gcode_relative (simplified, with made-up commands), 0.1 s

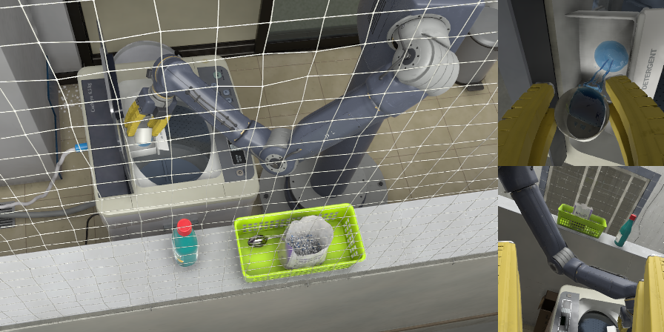R 389 -129 1230, -18 98 -7, 96 19 22, 110. L 692 139 828, 40 17 -90, -87 -23 -43, 49. Camera 568 1001 2365, -10 -43 -90, -99 6 8

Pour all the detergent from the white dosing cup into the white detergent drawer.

T2 G91 G1 X0.1 Y-0.8 Z0.2 A2.1 B0.1 C-2.4 S45.8
